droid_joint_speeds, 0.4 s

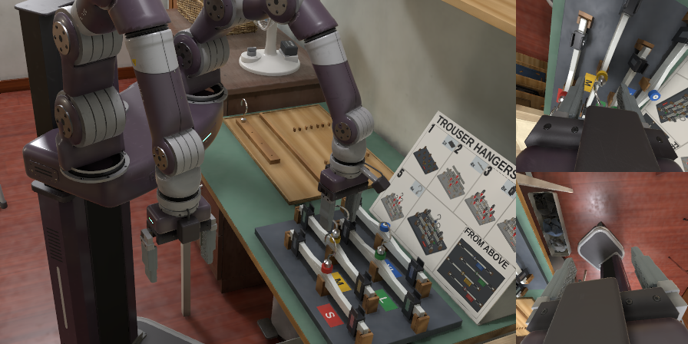R joints 20 6 23 127 0 24 11, 310 -279 211, 0 0 -100, -52 -85 0, 94. L joints -14 35 25 87 0 33 165, 470 85 139, -1 0 -100, 48 88 -1, 56. Torso joints 767. Base. Camera 780 -980 931, -36 76 -53, 89 46 6

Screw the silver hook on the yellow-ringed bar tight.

[0.00, 0.00, 0.00, 0.00, 0.00, 0.00, 0.00, 0.00, 0.00, 0.00, 0.00, 0.00, 0.00, 0.01, 0.07, 0.83, 0.000, 0.000, 0.000, 0.000]
